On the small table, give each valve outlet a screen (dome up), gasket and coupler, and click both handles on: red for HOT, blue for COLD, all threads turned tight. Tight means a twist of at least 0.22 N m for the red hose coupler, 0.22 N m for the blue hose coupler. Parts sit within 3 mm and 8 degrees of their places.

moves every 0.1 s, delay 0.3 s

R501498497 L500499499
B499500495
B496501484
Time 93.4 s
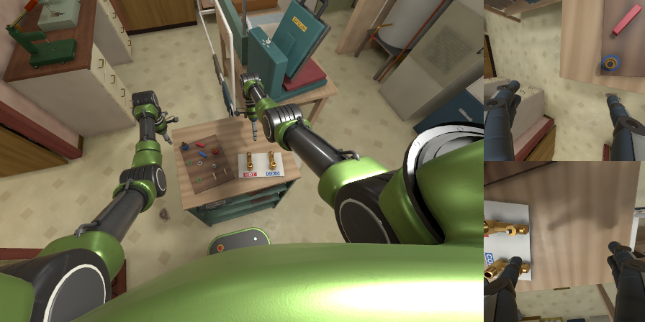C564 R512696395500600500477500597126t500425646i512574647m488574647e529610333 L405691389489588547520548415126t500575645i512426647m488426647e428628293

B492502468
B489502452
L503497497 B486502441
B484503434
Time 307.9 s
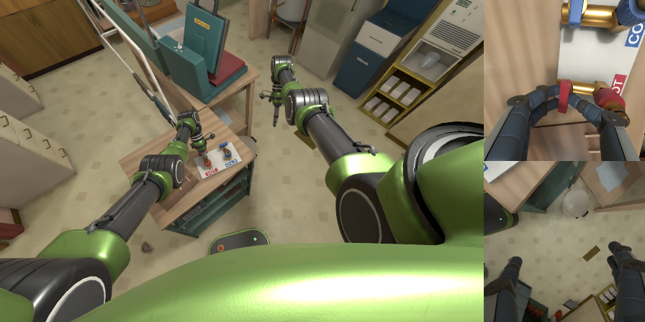C564 R540686411499600510498490599126t500425646i512574647m488574647e545601341 L446718369494599511546512412007t500512643i512488646m488487646e442623300

L499499501
hold
L500498502
L501497500
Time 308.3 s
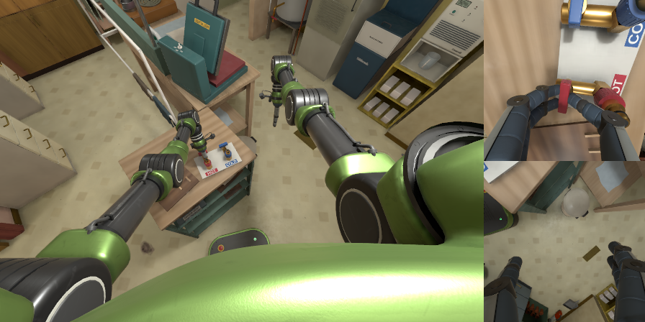C564 R540686411499600510498490599126t500425646i512574647m488574647e545601341 L446718369494599510546512412007t500512643i512488646m488487646e442622301

L500498499
L500499499
L500500499
L500501498
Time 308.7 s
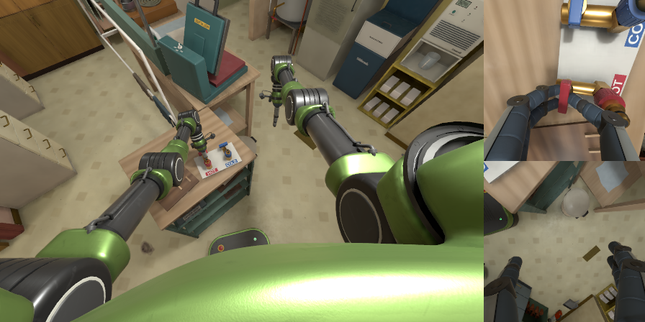C564 R540686411499600510498490599126t500425646i512574647m488574647e545601341 L447718369494599510546512412007t500512643i512488646m488487645e442622301

L500501499
L500500500
L502499500
L503499500
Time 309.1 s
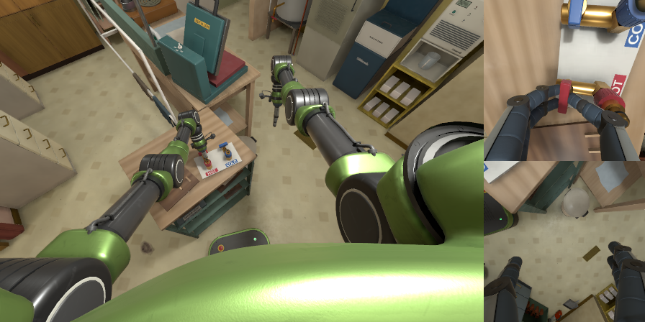C564 R540686411499600510498490599126t500425646i512574647m488574647e545601341 L447718369494599510546512412007t500512643i512488646m488487646e442622301

L503498500
L502497499
L500498498
L500499498
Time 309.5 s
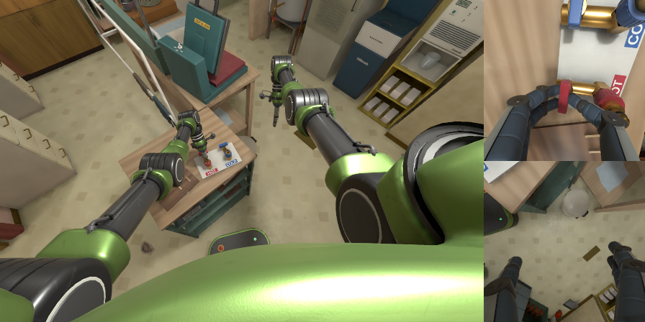C564 R541686411499600510498490599126t500425646i512574647m488574647e545601341 L447718369494599510546512412007t500512643i512488646m488487645e442622301

L500500498
L500501499
L500502499
L501501499
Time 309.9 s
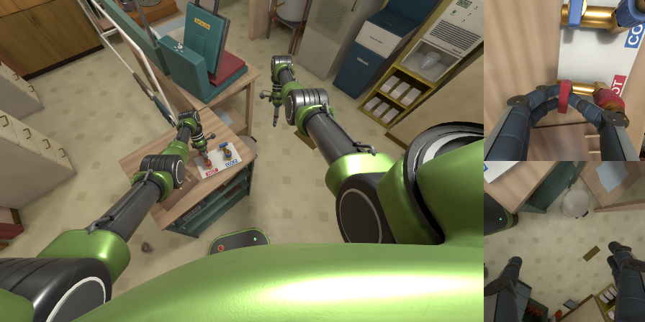C564 R541686411499600510498490599126t500425646i512574647m488574647e545601341 L447718369494599510546512412007t500512643i512488646m488487646e442623300

L502500498
L502499497
L500499498
L500500498
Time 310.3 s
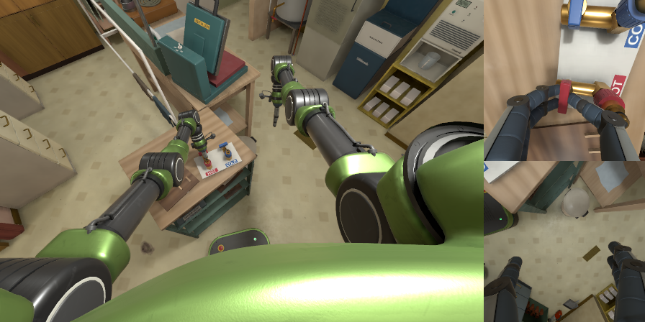C564 R541686411499600510498490599126t500425646i512574647m488574647e545601341 L447718370494599510546512412007t500512643i512488646m488487645e442622302

L500501498
hold
L500502498
L500501497
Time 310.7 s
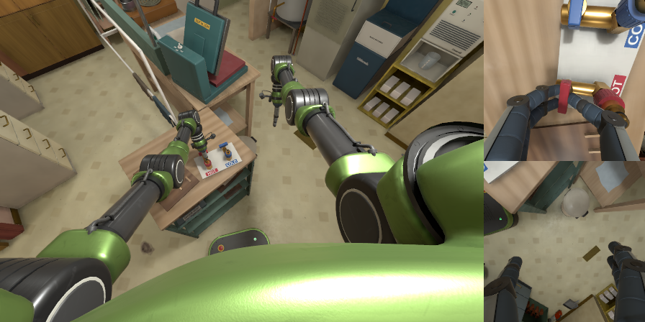C564 R541686411499600510498490599126t500425646i512574647m488574647e545601341 L447718369494599510546512412007t500512643i512488646m488487645e442623300

L501500497
L500500497
L500501497
hold
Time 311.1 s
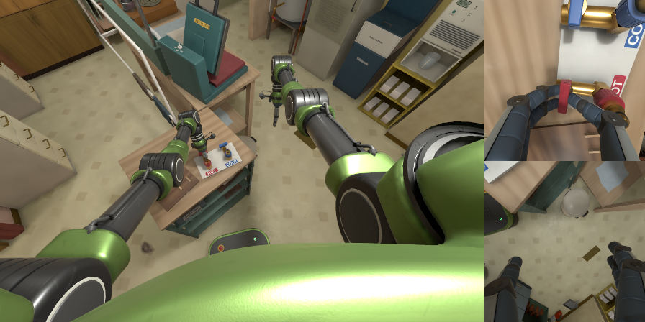C564 R541686411499600510498490599126t500425646i512574647m488574647e545601341 L447718369494599510546512412007t500512643i512488646m488487646e442622301

L499502498
hold
L499501496
L499501495
